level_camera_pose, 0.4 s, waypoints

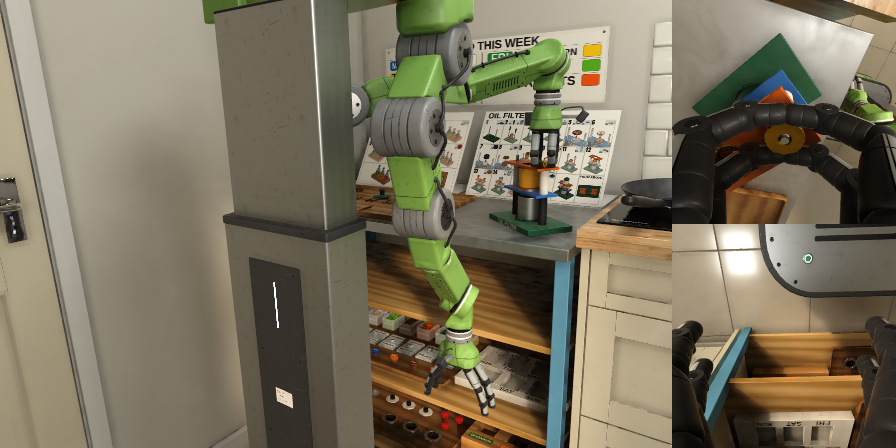R 250 733 1132, 0 100 0, -76 0 64, 126, tips 18 -74 147, 18 74 147, -18 74 147, -18 -74 147. L 493 227 1297, -1 100 0, -45 0 -89, 0, tips 18 6 128, 18 -4 129, -18 -4 129, -18 5 130. Base. Camera 1247, -1 25 97, 100 6 0
R563683533500600500424500564126t500500500i500500500m500500500r500500500 L623557574499600500455500411000t500500500i500500500m500500500r500500500 B500500500

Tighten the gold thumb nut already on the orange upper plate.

L623557574499600499402499482000t500485489i500524481m500525480r500474479
